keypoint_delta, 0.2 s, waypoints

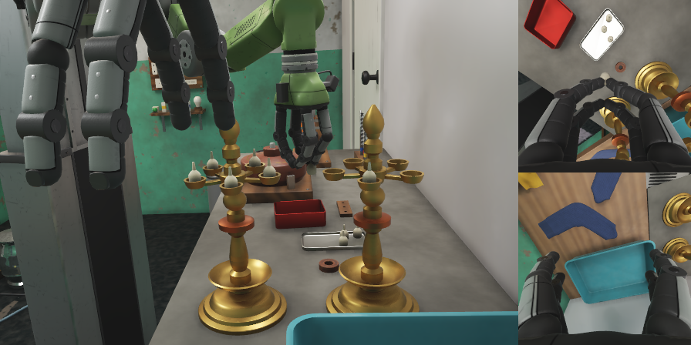R -69 50 288, 0 100 0, 31 0 95, 126, tips 18 -74 147, 18 74 147, -18 74 147, -18 -74 147. L 66 199 792, 1 100 0, 63 -1 -78, 0, tips 18 8 146, 18 -7 147, -18 -6 146, -18 6 146. Base. Camera 391, -2 27 96, 100 6 0

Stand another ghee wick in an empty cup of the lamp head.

R500500500 L497461467499499496495499504t500495498i500508497m500507497r500493497 B500500500
